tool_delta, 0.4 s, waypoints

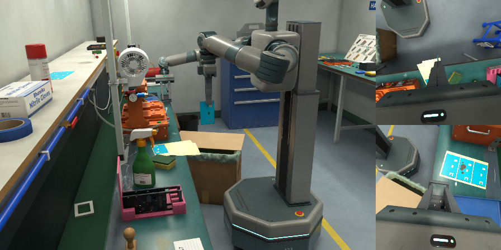R -166 587 2226, 6 85 -53, -99 0 -12, 35. L 77 393 1409, 0 100 -1, 12 -1 -99, 0. Base. Camera 632, -1 33 94, 100 3 0

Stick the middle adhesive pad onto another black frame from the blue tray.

R489500523500500500507 L500500500500500500501 B500500500
